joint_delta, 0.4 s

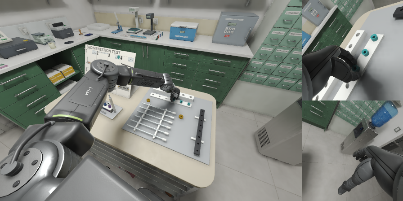R joints 5 123 5 134 83 -64 82, 416 -340 1116, 0 0 -100, 88 -48 0, 81, tips 13 -10 103, 18 89 104, 3 90 105, -11 90 102, -24 88 86. L joints 91 34 -115 76 74 -34 37, 655 165 890, 0 0 -100, -95 32 0, 24, tips 13 -21 105, 20 -58 106, 5 -57 105, -8 -34 55, -18 -33 50. Torso joints 724. Base. Head 29 45. Camera 125 39 1397, 62 35 -70, 49 -87 0

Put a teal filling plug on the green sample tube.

Rm500500500 L500501500500500500499490t500494500i500505499m500505500r500500499l500500500 B500500500 E500500
